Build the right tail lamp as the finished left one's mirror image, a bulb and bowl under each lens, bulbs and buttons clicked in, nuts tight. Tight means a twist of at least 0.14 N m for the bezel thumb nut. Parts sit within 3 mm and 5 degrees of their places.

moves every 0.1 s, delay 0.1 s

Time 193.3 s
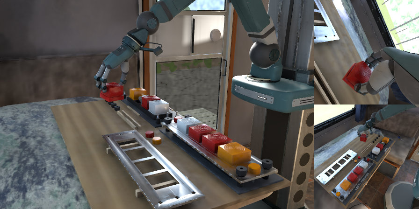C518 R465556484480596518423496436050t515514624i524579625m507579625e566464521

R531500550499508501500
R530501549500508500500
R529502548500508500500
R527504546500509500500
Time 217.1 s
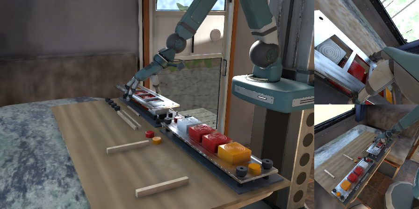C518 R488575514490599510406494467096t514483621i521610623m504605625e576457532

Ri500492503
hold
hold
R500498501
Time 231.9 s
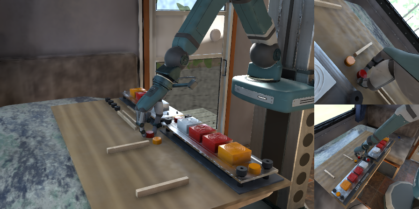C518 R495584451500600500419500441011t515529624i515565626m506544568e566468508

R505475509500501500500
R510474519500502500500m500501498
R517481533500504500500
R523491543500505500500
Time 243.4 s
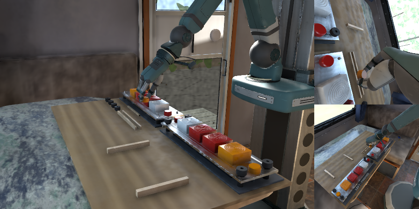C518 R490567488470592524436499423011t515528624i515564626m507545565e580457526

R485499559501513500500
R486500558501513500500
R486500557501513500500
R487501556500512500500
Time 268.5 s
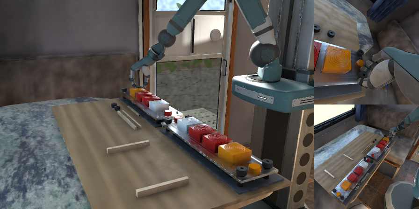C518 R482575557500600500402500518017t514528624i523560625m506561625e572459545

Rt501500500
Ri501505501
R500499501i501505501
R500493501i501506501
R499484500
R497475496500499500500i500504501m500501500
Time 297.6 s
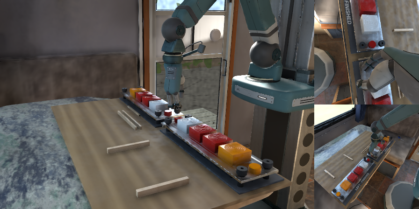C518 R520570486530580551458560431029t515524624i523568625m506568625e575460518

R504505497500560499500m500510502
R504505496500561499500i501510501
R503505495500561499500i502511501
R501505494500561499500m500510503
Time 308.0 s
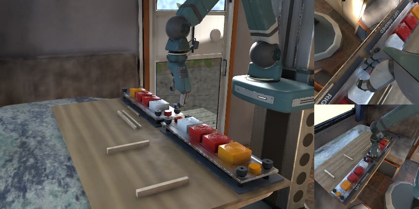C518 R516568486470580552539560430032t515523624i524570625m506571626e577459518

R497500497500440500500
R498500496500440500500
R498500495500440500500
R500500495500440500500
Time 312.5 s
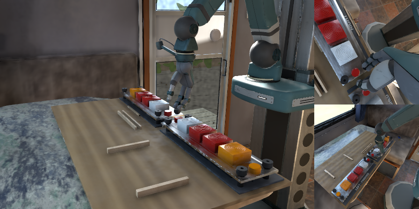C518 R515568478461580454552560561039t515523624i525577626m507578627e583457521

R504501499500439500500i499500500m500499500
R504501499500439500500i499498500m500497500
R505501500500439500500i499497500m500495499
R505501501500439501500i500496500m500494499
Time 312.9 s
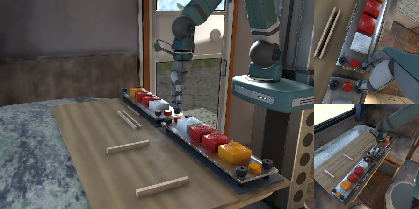C518 R518568477508580441491560579039t515523624i525578626m507577627e582456523

R504500502499440501500i500495499m500495498
R503500504500440500500i499495499m500497499
R503500505500440500500
R501500505500440500500
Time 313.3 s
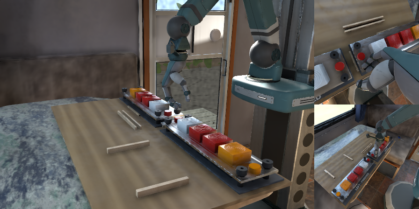C518 R522568479550580467434560544033t515523624i524572625m507571625e579457522

R501500505500440500500
R499500505500439500500
R499500505500439500500
R498500504500440500500
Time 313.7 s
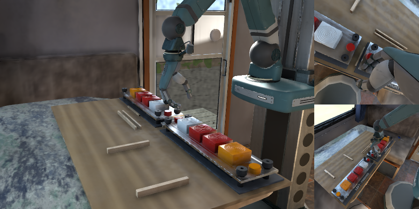C518 R522568483558580516423560479032t515523624i523570625m507571625e577459520

R497501503500440500500
R496500503500440500500
R496500503500440500500
R496500501500440500500
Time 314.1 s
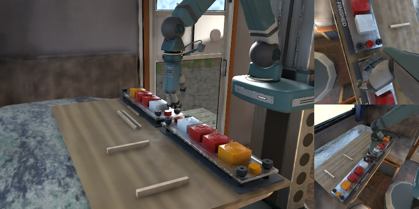C518 R520568486526580554465560428032t515523624i523570625m507571625e576460518

R495500500500439500500
R495500499500440500500
R495500498500440500500
R496500497500440500500
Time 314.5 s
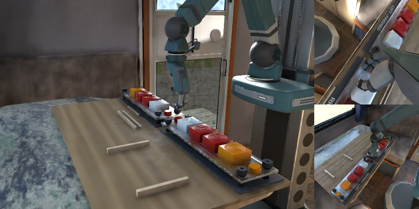C518 R516569486476580555532560427032t515523624i523570625m507571625e577459518

R497500497500439500500
R498500496500440500500
R499500495500440500500
R500500495500440500500
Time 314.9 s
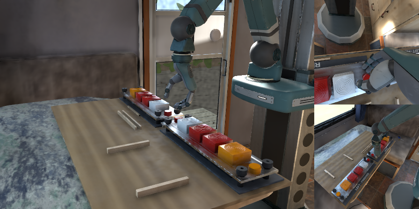C518 R514568483442580518576560476032t515523624i523570625m507571625e580458519

R500500496500443500500
R500499497500464500500
R500500499500486500500
hold
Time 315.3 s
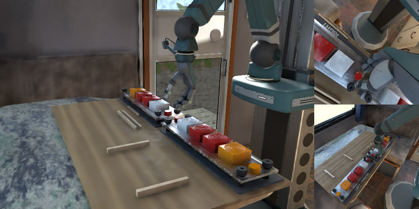C518 R514568480445580475573560533032t515523624i523570625m507571625e582457520

hold
R499507499500500500500
R498514499
R497515499
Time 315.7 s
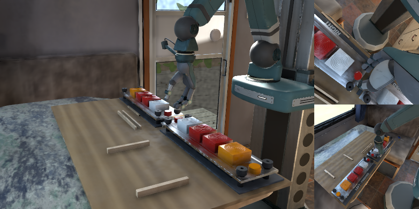C518 R514569480445580474572561534032t515523624i523570625m507571625e581457520

R496513499500504500500i501503501
R494512500500523500500i501506502m500507503
R493511502500543501500i501508502m500509504
R493511504499555501500i501510502m501511504
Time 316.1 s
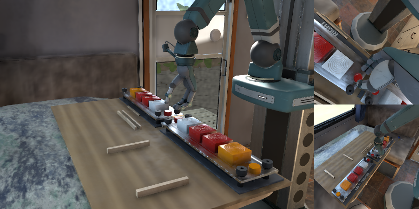C518 R514571480444581481576559526025t515523624i523564624m506563622e580458519

R494511506499557502500i502511503m501513505
R496511507499558502500i502512503m501514505
R497511507499557501500i502513503m501515505
R499511508500557501500i502514502m501516505
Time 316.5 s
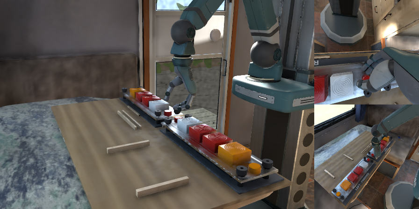C518 R514571483446580527572560465026t515524624i523565624m506564623e578459517

R501512508500557500500i502515502m501517505
R503512507500557500500i502516502m501517504
R505512506500557500500i502517502m501518504
R506512505500557499500m501519504
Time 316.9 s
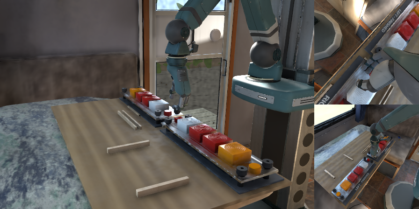C518 R516571486480580557525560424027t515524624i523566624m506565624e575460517

R507512504500557499500i502518503m501520505
R507512502501557498500i503519503m501520505
R508512501501557498500i503520503m501521505
R507513499501556497500i503521502m501521504
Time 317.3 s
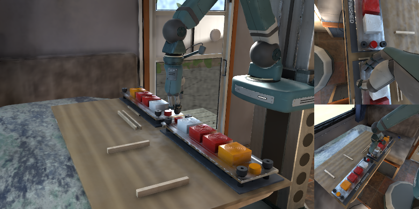C518 R520571486526581553462559428028t515524624i523566625m506567624e575460518

R508513498501556497500m500522504
R507513496501557497500i504522501m500523504
R506513494501557497500i504523501
R505513493501556497500i505523501m501523505
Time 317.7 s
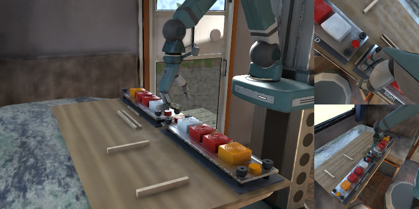C518 R522571483556581517423558475029t515524624i523567625m506568624e576459520

R505514493501556497500i505522501
R504514492501556497500i505522501m502522505
R502515492501557497500
R501515492501557497500
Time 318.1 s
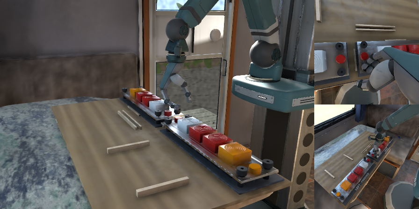C518 R522570480552581471428559536032t515523624i524570625m506571624e579458522

R499515492501557498500m502520505
R498516492500557498500i504520501m502520505
R497516492500557499500m502519506
R495516494500557499500
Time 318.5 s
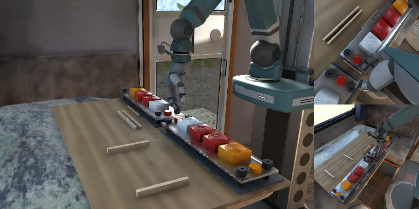C518 R519570478517580442477560576033t515523624i524571625m507572624e581457522

R494516495500558499500m501518506
R493516496500558500500i503519501m501517505
R493516497500555501500m500517505
R494516497499536501500
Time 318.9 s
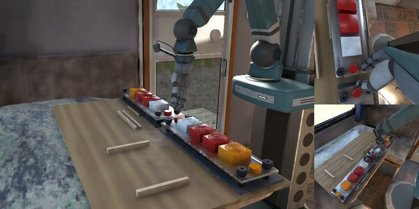C518 R516570478472581448539559570033t515523624i524571625m507571625e581457521

hold
R495516496499503502500i503519502m499517505
Rm499516505
R495514496
R495503496m499516505
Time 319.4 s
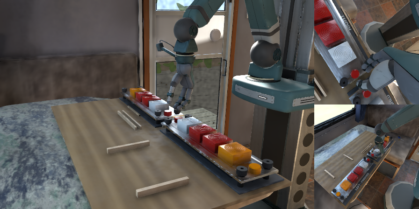C518 R515570479457581460559559555033t515523624i524570626m507571626e581457520

R496492495499497502500
R498492496499480501500m499512503
R501497497499460501500i502507499m499505500
R501500497499449501500i500500499m500499499
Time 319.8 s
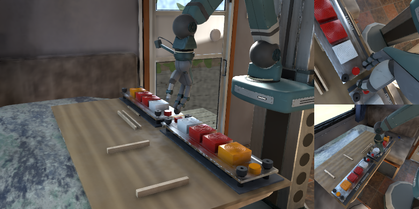C518 R514567477462581455553559561046t515523624i526585627m506583630e582457521

R500501497499447501500i500495500m500494498
R500501498499447501500i498489499m501488496
R500500498500447500500i498486499m500489496
R499500499500446500500m500492497
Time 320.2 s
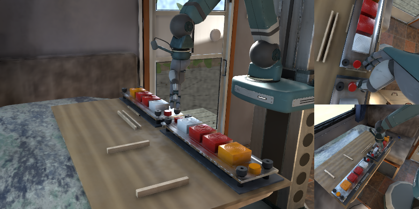C518 R516567476496580440506560580044t515523624i526584627m506581629e581457522

R498501499500446500500i499494499
R497501500500445501500
R497501501500445500500
R496501501500445500500i500499500
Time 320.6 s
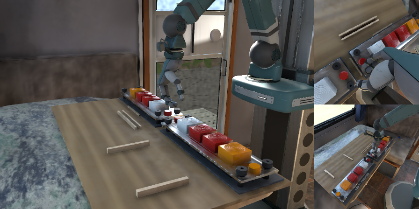C518 R517567476543580458444560556032t515523624i524571625m506571625e577458521

R496501502500445500500
R494501502500444500500
R493501502500443500500
R492500501500442500500
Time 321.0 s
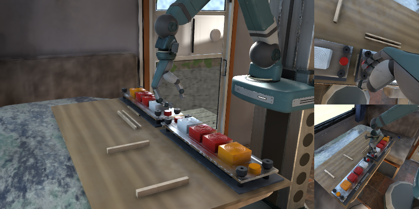C518 R516567478560580500420560500032t515523624i524570625m506571625e573461519

R492500501500442500500
R491500501500442500500
R490501501500442500500
R489501499500442500500
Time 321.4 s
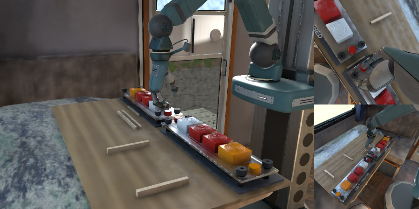C518 R511567480541580544446561442032t515523624i524570625m506571625e569464515

R489501499500442500500
R489501498500442500500
R489500497500442500500
R490500496500442500500
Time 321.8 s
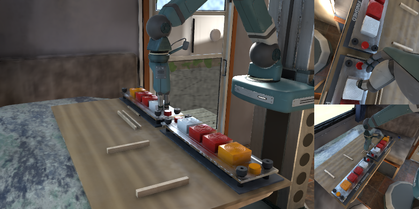C518 R505567481495580560507560421032t515523624i524570625m506571625e568465513

R491501496500443500500
R492500495500443500500
R492500494500443500500
R494500494500443500500
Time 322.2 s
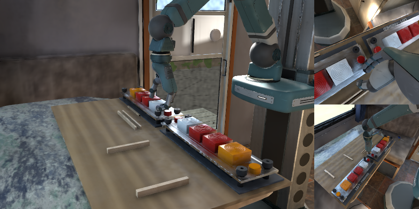C518 R500567478453580538562560450032t515523624i524570625m506571625e568465512

R495500494500444500500
R498500495500445500500
R499500495500448500500
R500500497500466500500
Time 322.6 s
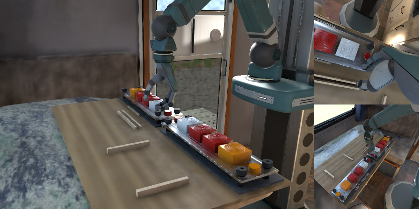C518 R497567474440580493579560510032t515523624i524570625m506571625e570464513

hold
hold
hold
R499506500
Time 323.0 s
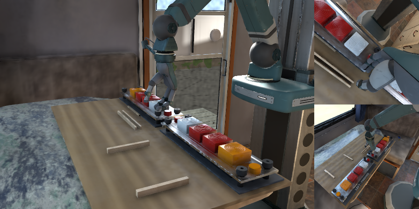C518 R497567472445580475573560533032t515523624i524570625m506571625e571463514

R498511501500504500500
R498509503500524500500
R498505504500546500500
R498505505500558500500i500503501m501503501
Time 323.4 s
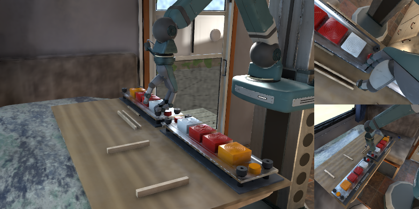C518 R497569473441580488578560517029t515523624i524568625m506568624e569464513

R499504505500560500500i500504501m501504502
R501504505500561501500i500505501
R502505506500562500500m501505502
R503505505500561500500i501506501
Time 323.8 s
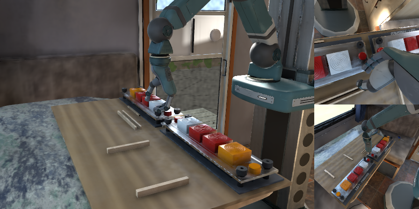C518 R498569477452580536564560452029t516523624i523567625m506568624e567466511

R504505505500561500500i501507501m500506502
R505505504500561500500m500507502
R505505503500561500500i501508501
R505505501500560500500m501508502
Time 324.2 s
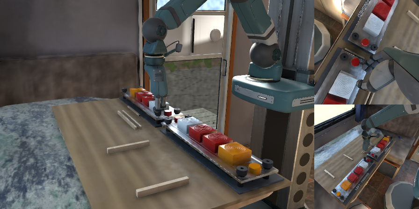C518 R501569479495580560506560420029t516523624i523568625m506568624e565468511

R506505500500561499500i502508501
R506505499500561499500i502509502m501508503
R505505497500561499500m500509503
R504505496500561499500i502509502
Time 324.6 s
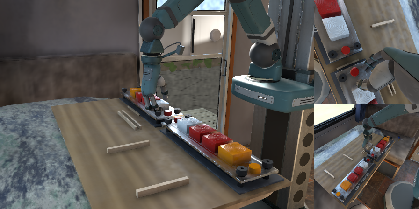C518 R505569478541580542443559443030t516523624i523568625m507568625e564468513

R504505495500561499500i502510501
R503505495500561499500m500509502
R501505494500561499500m501510502
R500506494500561499500i502510501
